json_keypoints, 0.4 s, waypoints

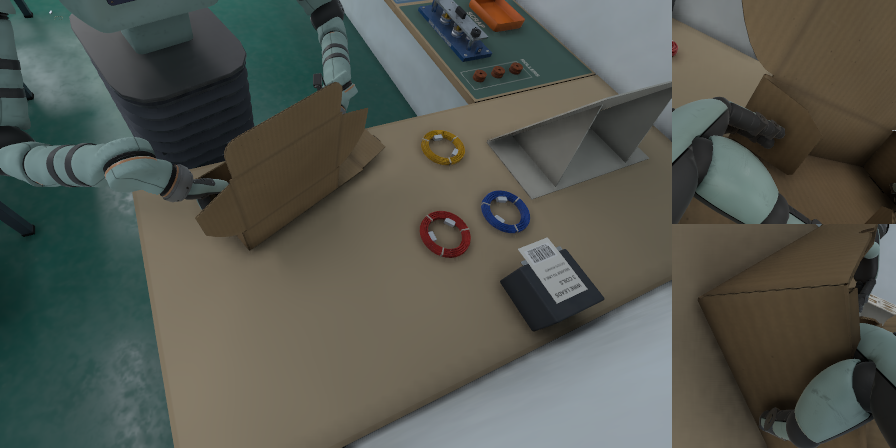R 489 -104 21, 52 3 -85, -6 100 -1, 5, tips 9 28 104, 17 45 103, 4 45 104. L 466 101 49, 6 -96 -27, -100 -7 0, 81, tips 13 11 103, 18 -88 105, 3 -90 105. Base. Camera 855 -199 628, -34 38 -86, 61 79 10
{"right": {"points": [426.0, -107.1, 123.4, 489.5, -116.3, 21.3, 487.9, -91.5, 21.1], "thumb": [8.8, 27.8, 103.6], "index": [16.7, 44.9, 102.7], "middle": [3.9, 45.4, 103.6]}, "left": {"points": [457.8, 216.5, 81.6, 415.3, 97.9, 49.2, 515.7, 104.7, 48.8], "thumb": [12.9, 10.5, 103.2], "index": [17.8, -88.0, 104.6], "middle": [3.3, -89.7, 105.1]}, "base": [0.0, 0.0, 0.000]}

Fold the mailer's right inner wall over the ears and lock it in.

{"right": {"points": [426.7, -109.1, 108.3, 492.2, -114.3, 7.4, 490.8, -94.4, 7.4], "thumb": [13.6, 43.4, 98.5], "index": [16.7, 41.3, 101.3], "middle": [3.9, 43.8, 103.0]}, "left": {"points": [460.9, 189.4, 80.0, 418.5, 70.7, 47.5, 518.8, 77.7, 46.9], "thumb": [13.0, 10.2, 103.5], "index": [17.8, -89.9, 103.7], "middle": [3.4, -89.8, 105.0]}}
